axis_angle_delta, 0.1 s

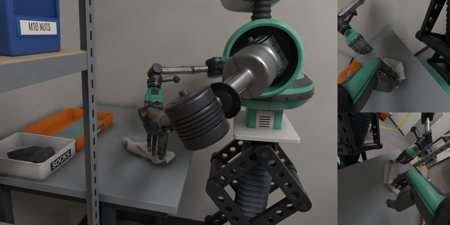R 389 -150 92, 3 4 -100, -32 95 3, 40, tips 15 19 124, 21 74 125, 4 74 125, -13 75 122, -28 77 109. L 305 83 45, 0 -6 -100, -4 100 -6, 0, tips 18 -37 125, 22 -52 126, 6 -49 125, -12 -47 122, -27 -49 109. Base. Camera 106 942 470, 20 -94 -29, -97 -22 5

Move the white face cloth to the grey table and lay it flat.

right position: -2.7 4.1 -1.3; rotation: 0.13 -0.50 0.85 9.2; thumb: 0.0 0.0 -0.1; index: 0.0 0.0 0.0; middle: 0.0 0.0 0.0; ring: 0.0 0.0 0.0; little: 0.0 0.1 0.0
left position: 0.0 0.0 0.0; thumb: 0.2 -3.9 -2.1; index: -0.3 2.4 -1.2; middle: -0.1 1.0 -0.5; little: 0.0 -0.1 0.0
base: 0.0 0.0 0.0
